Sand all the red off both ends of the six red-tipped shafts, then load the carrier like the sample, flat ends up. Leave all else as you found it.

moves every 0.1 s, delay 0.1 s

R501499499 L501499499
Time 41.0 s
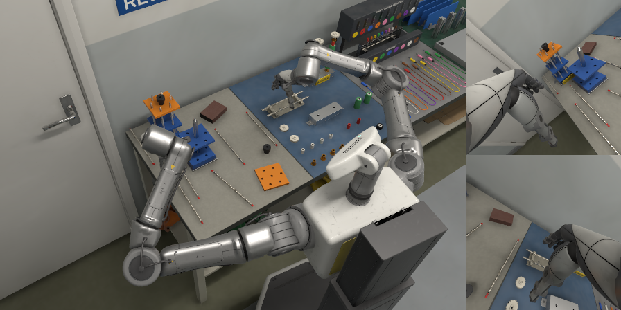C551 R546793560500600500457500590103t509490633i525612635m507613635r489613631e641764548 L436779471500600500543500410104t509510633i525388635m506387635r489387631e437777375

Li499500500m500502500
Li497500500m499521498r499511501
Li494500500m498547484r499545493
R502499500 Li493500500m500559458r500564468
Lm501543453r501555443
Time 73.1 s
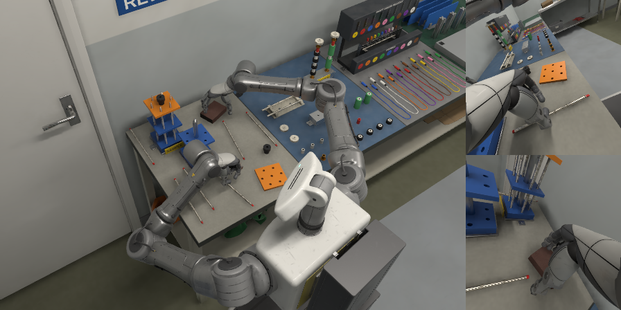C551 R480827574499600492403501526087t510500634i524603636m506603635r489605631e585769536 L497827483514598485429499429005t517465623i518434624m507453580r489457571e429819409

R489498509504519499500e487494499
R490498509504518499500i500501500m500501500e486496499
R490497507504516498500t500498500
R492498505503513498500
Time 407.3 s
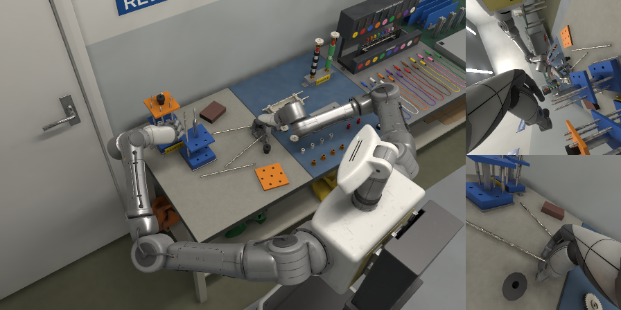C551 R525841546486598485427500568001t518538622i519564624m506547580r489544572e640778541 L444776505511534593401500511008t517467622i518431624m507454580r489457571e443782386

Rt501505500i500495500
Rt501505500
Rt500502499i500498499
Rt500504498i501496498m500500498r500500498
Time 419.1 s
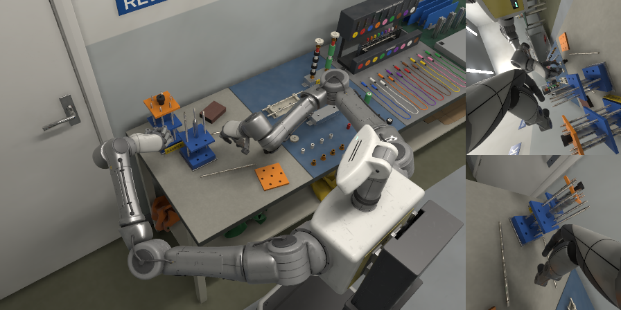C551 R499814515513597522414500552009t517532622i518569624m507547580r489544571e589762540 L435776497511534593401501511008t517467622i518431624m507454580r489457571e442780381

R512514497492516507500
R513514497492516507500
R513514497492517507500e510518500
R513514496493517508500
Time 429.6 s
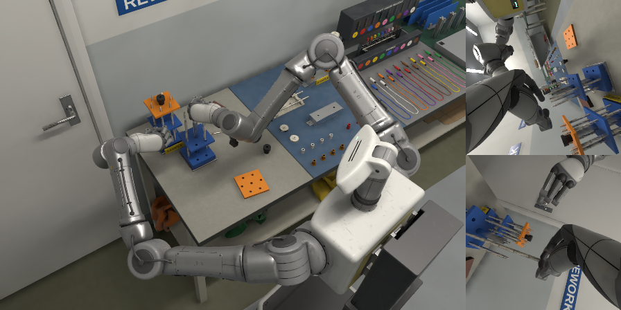C551 R470760515494534594400500494000t518542623i519558624m507548567r489547560e566699508 L435776497511534593401501511008t517467622i518431624m507454580r489457571e442780381

R502500501t501513494
Rt501513494
R502501502t501513494
R502502502t501513494
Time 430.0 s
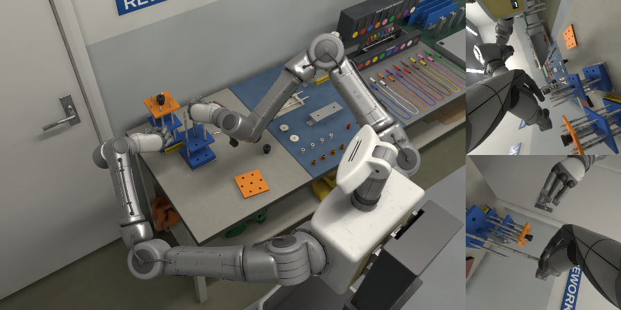C551 R470760516494534594400500494000t518542623i519558624m507548567r489547560e566699508 L435776497511534593401501511008t517467622i518431624m507454580r489457571e442780381

R502503501t501513494
R502504500t501513494
R502505499t501513494
R502505499t501513494
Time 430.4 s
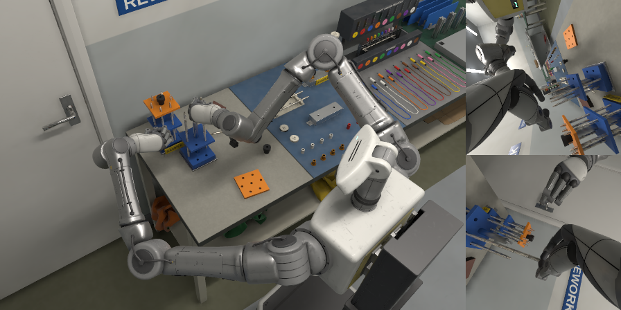C551 R470762516494534594400500494000t518542623i519558624m507548567r489547560e566700509 L435776497511534593401501511008t517467622i518431624m507454580r489457571e442780381

Rt501513494
Rt501513494
Rt501513494
Rt501513494
Rt501513494
R501500500t501513494
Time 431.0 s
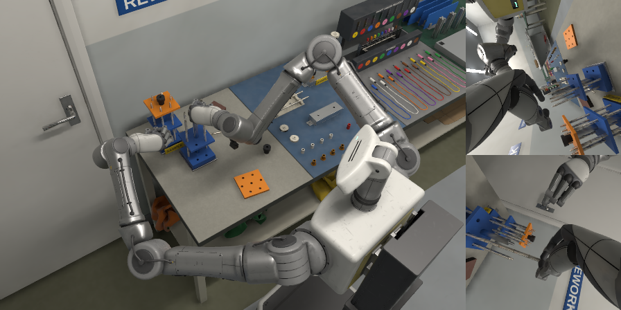C551 R470763516494534594400500494000t518542623i519558624m507548567r489547560e565701509 L435776497511534593401501511008t517467622i518431624m507454580r489457571e442780381

R502508501t501513494e496505500
R503519501t501513494e493510502
R504528502t501513494e491517505
R505533502t501513494e489522507
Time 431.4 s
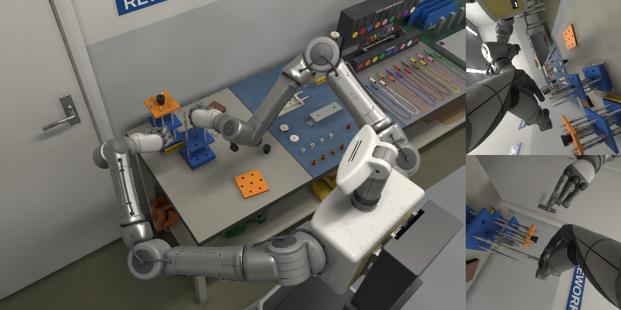C551 R470769516494534594400500494000t518542623i519558624m507548567r489547560e564703509 L435776497511534593401501511008t517467622i518431624m507454580r489457571e442780381

R504534502t501513494e489524507
R503531501t501513494e489522505
R503524500t501513494
R502518499t501513494
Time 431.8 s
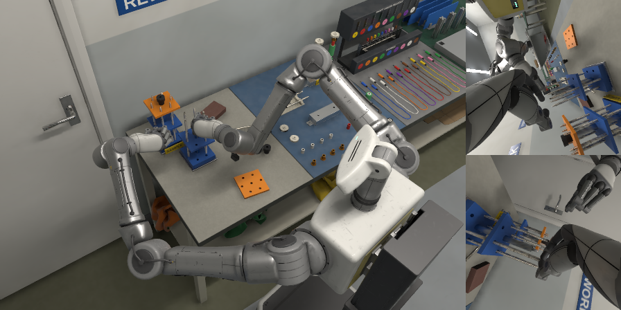C551 R471783517494534594400500494000t518542623i519558624m507548567r489547560e559713511 L434776497511534593401501511008t517467622i518431624m507454580r489457571e442780381

R502514500t501513494
R502513500t501513494
R502508500t501513494
Rt501513494
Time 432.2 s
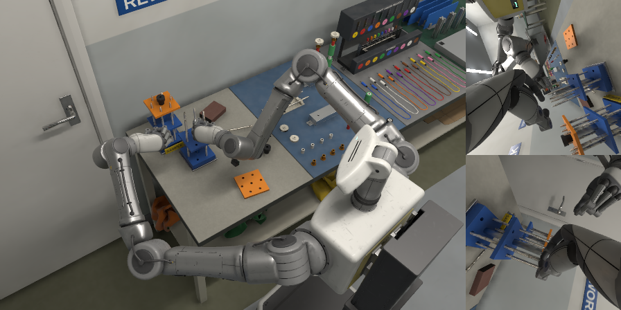C551 R471788517494534594400500494000t518542623i519558624m507548567r489547560e558716512 L435776497511534593401501511008t517467622i518431624m507454580r489457571e442780381

Rt501513494
Rt501513494
Rt501510496i502491496 L500499498
Rt500503499i500497499 L492499492
Rt500499500i500501500 L484499484
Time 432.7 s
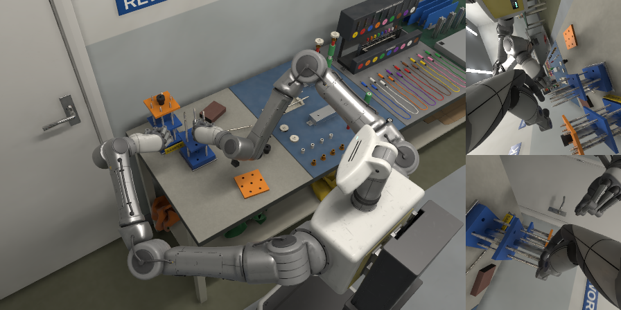C551 R471789517494534594400500494000t518542623i520558624m507548567r489547560e558717512 L433776496511534593401501511008t517467622i518431624m507454580r489457571e442780380

L479499480
Rt500499500i500502500 L480499481
Rt500499500 L488499488
R502497500t499496500i499504500m500499505r500498504
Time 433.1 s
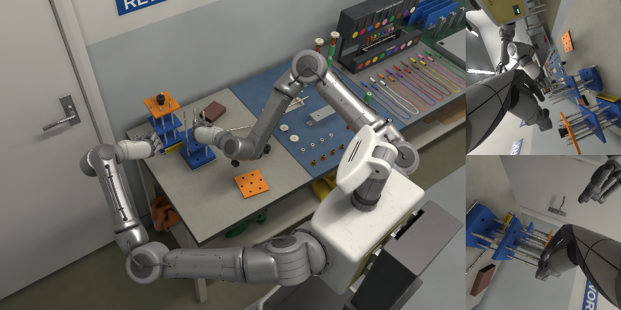C551 R471789517494534594400500494000t518540623i519560624m507548567r489547560e558717512 L425776489511534593401501511008t517467622i518431624m507454580r489457571e441779378

R502483498t499493499i499507499m500498508r500497507e503489496
R503469496499501500500t499493499i499508499m500498508r500497507e508479495
R506466499494505500500m500500503r500499506e512478497
R510473506490510500500m500500502r500499504
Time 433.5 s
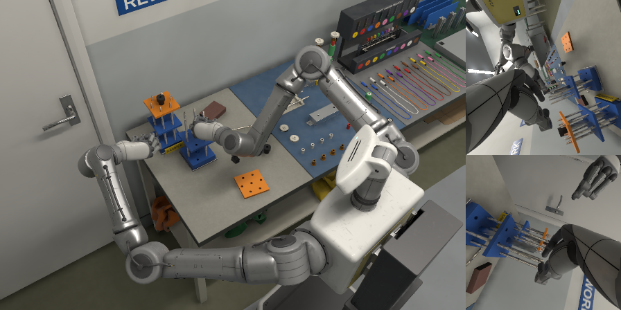C551 R472781516495535593400500495006t517534622i518567623m507546575r489544567e559712511 L425776489511534593401501511008t517467622i518431624m507454580r489457571e441779378

R513484513486513500500m499501504r500500503
R514492517485513501500m499501505
R514496519485514502500m500500502r500500501
R514496518486514503500m500500502
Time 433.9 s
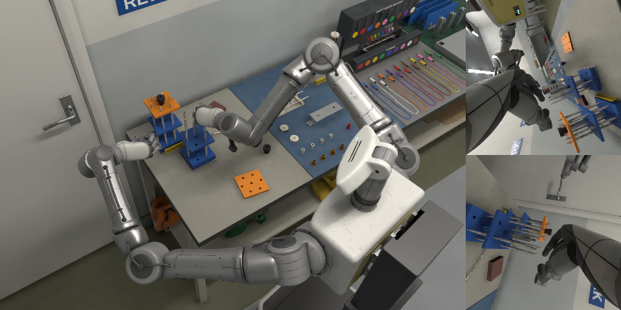C551 R477776521511553584401500512009t517533622i518569623m507547579r489544571e566707513 L425776489511534593401501511008t517467622i518431624m507454580r489457571e441779378

R515495518486514503500m500500501e512499509 L502498499
R515495518486514504500
R515495518486514505500
R515497519487514506500
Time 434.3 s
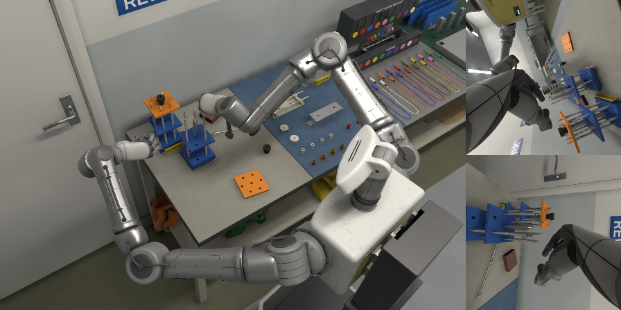C551 R483775528523569568405500532009t517533622i518569623m507547580r489543571e572706518 L425776488511534593401501511008t517467622i518431624m507454580r489457571e441779377

R515497520487514506500
R516498519487514506500
R516501518487514507500
R517508519488514508500e516508513
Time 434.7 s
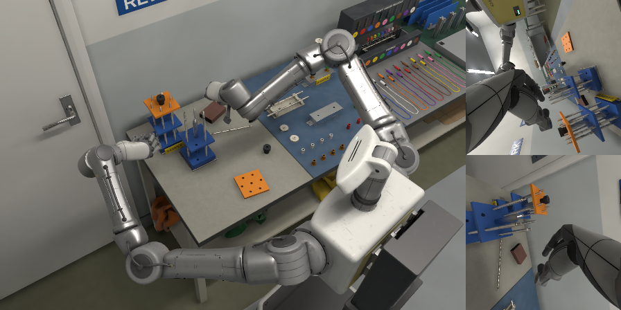C551 R489776536529584546415500552009t517533622i518569623m507547580r489543571e580708524 L425776489511534593401501511008t517467622i518431624m507454580r489457571e441779377

R516517519488514509500
R517527519489514509500
R517534519489514510500
R517539519490514510500
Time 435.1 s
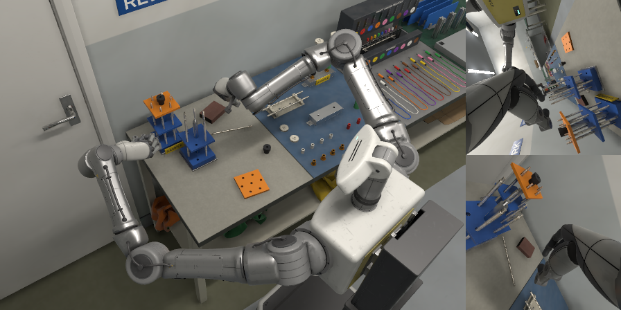C551 R494784542525592528425500566009t517533622i518569623m507547580r489543571e586712529 L425776489511534593401501511008t517467622i518431624m507454580r489457571e441779377

R518540519490514511500e517528517
R518540518491514512500e518528516
R518540518491514512500e520531516
R518541518492514512500e520533515
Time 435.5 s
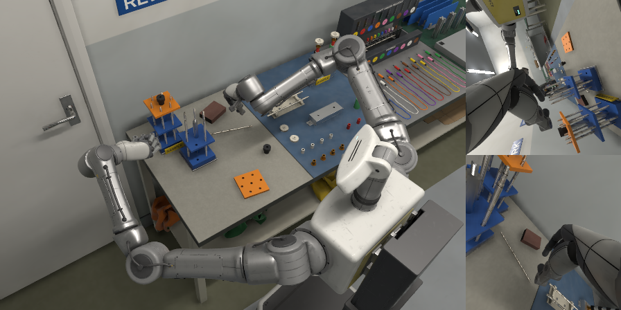C551 R501803550513599509442500581009t517533622i518569623m507547580r489543571e596726538 L425776489511534593401501511008t517467622i518431624m507454580r489457571e441779377

R518541518493514513500e521533513
R518541517493513514500
R518541517494513514500
R519540517494514513500
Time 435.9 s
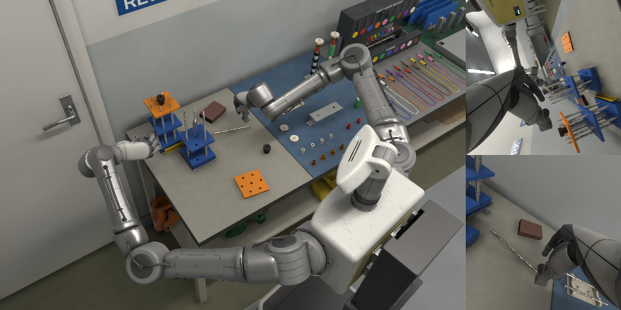C551 R507821557495600498459500591009t517533622i518569623m507547580r489543571e606740543 L425776489511534593401501511008t517467622i518431624m507454580r489457571e441779377

R517536515495513512500
R514530512497510511500e516528504
R508518506499506507500
hold
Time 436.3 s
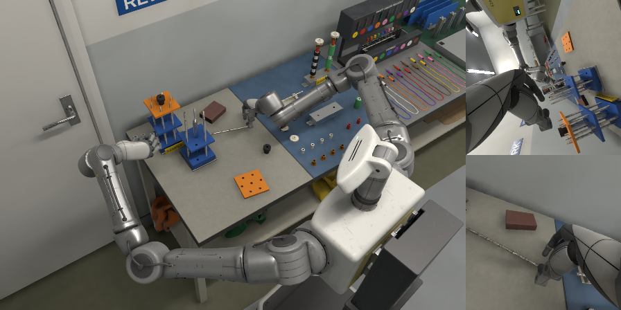C551 R512833562480598494473500596009t517533622i518569623m507547580r489543571e613751545 L425776489511534593401500511008t517467622i518431624m507454580r489457571e441779377

hold
hold
hold
R500508500
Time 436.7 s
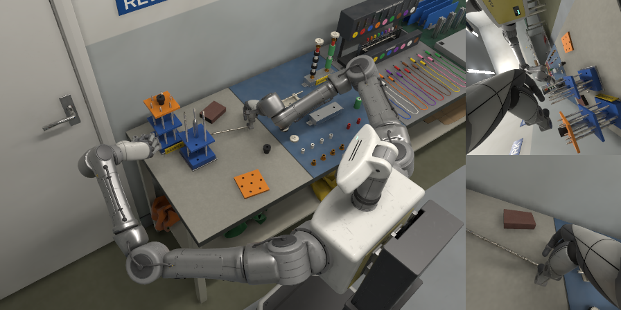C551 R512833562480598495473500596009t517533622i518569623m507547580r489543571e613751545 L425776489511534593401501511008t517467622i518431624m507454580r489457571e441779377

R500517500
R500520499
R500515499
R501508499
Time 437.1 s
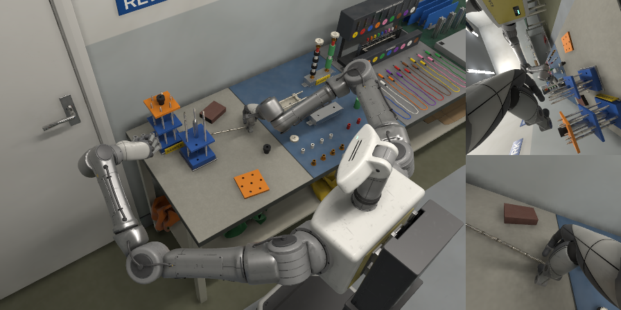C551 R512840562480598494473500596009t517533622i518569623m507547580r489543571e612755545 L425776489511534593401501511008t517467622i518431624m507454580r489457571e441779377

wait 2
Ri500500501
Rt500501500i500499500
Rt500504500i500496500
Ri500496500
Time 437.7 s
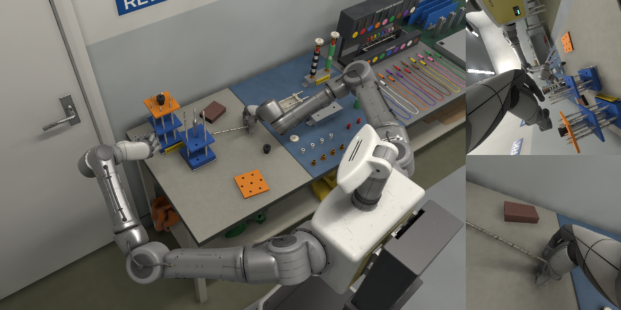C551 R512841562480598495473500596008t517533622i518568623m507547580r489543571e612757545 L425776489511534593401501511008t517467622i518431624m507454580r489457571e441779377

Rt500504500i500496500
Rt501504501i501496501
Rt501504501i501496501
Rt501504500i501496500
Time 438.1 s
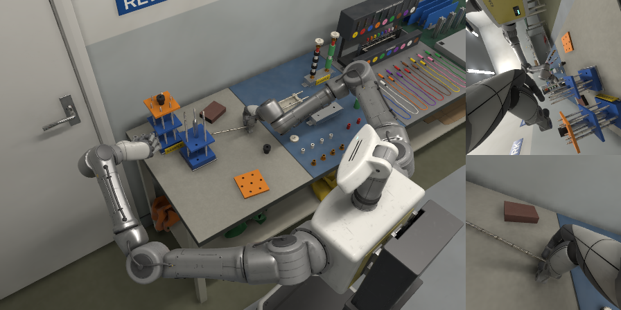C551 R512841562480598495473500596002t517537622i519565623m507547580r489543571e612757545 L425776489511534593401501511008t517467622i518431624m507454580r489457571e441779377

Rt501505500i500495500
Rt501505500i500495500
Rt500501500i499500500
Rt500504498i500496498m500500499r500500499
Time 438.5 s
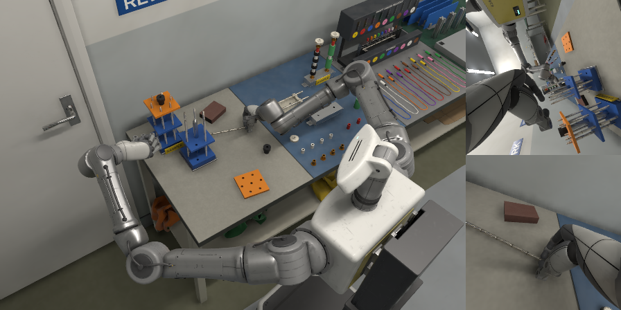C551 R512840562480598495473500596000t518541623i519561624m507547580r489543571e612756545 L425776489511534593401501511008t517467622i518431624m507454580r489457571e441779377

Rt500504497i501496497m500500497r500501497
R501501500t500506498i501494498r500500497
Rt500505498m500500497r500500497
Rt500505499m500500497r500500498
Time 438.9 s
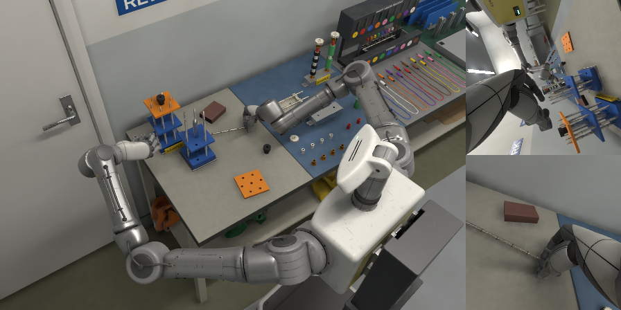C551 R512841562480598495473500596000t518542622i519560623m507547578r489544569e612757545 L425776489511534593401501511008t517467622i518431624m507454580r489457571e441779377

Rr500501498
Rt500505499
R501500499
R500494499500500498500
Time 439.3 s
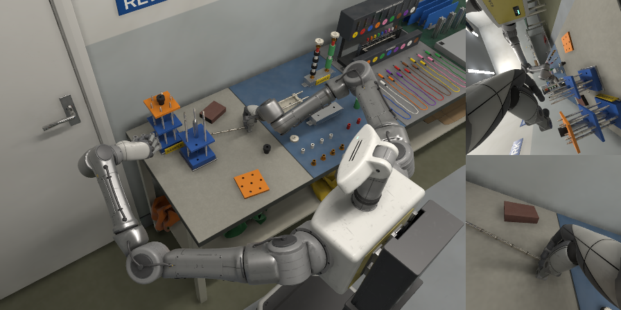C551 R512841562480598495473500596000t518542622i519560624m507547575r489544566e612757545 L425776489511534593401501511008t517467622i518431624m507454580r489457571e441779377

R500486499501500494500
R498475499503499489500t500505498e479475497
R497466499504499485500t500507497i501495497m500501499r500500499e474467495
R496461500505498483500t500508497i501493497m500501498e468465492
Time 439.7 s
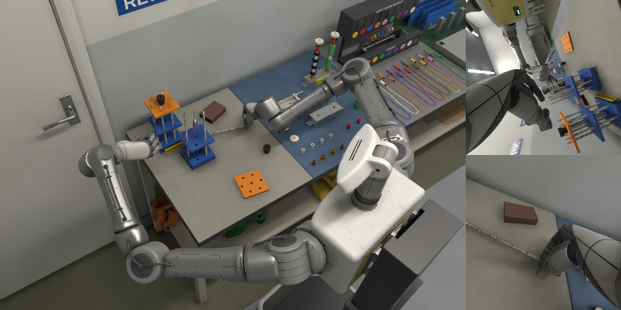C551 R512836562488599496473500596000t518542623i519559624m507547575r489545566e608752545 L425776489511534593401501511008t517467622i518431624m507454580r489457571e441779377

R495462504506497482500t500509496r500500498
R493464509506493482500t500510496i501492496m500500498r500501498
R492467513506490483500t501510496i502491496m500500498r500501498
R492469513506489484500t501511495i502490495m500500498r500501498
